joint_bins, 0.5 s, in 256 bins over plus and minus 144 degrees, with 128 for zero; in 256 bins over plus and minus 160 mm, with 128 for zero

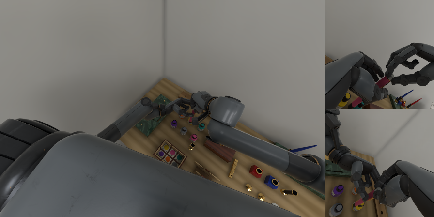R joints 34 53 -67 136 15 -69 55, 434 -20 229, 9 -1 -100, 82 56 7, 3, tips 18 39 123, 25 59 125, 6 57 124, -14 43 56. L joints -8 23 -22 108 107 -38 1, 439 -13 192, -17 -99 -1, -99 17 0, 26, tips 17 -25 123, 25 -69 124, 6 -68 125, -13 -41 66. Torso joints 791. Base. Head 20 60. Camera 113 23 729, 47 17 -87, 34 -94 0

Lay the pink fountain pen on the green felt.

128 128 128 128 128 128 128 0 128 128 128 128 127 127 128 128 128 128 128 128 128 128 128 128 128 128 128 47 128 124 128 128 131 128 128 132 128 128 128 128 128 128 128 128 128 128
